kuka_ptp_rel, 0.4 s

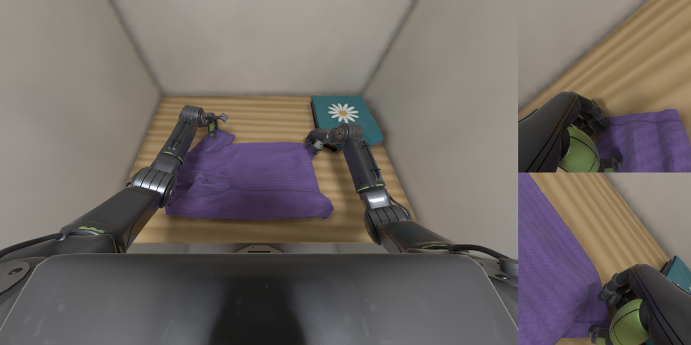R joints 27 21 -14 75 36 -63 -19, 575 -241 21, 0 -1 -100, 91 42 -1, 35, tips 15 22 124, 21 72 125, 4 72 125, -13 73 121, -28 75 109. L joints 45 10 -22 47 16 -52 11, 675 215 25, 1 0 -100, -100 0 -1, 42, tips 15 -18 124, 21 -75 125, 4 -75 125, -13 -76 122, -28 -78 109. Torso joints 475. Base. Head 0 60. Camera 91 0 647, 50 0 -87, 0 -100 0

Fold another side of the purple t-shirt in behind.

R: PTP_REL {A1 -0.13, A2 -0.38, A3 -0.19, A4 -1.65, A5 0.07, A6 1.50, A7 -0.80}
R: GRIP(35.1)
L: PTP_REL {A1 0.23, A2 -0.50, A3 -0.04, A4 -2.58, A5 0.01, A6 2.11, A7 -0.44}
L: GRIP(41.8)
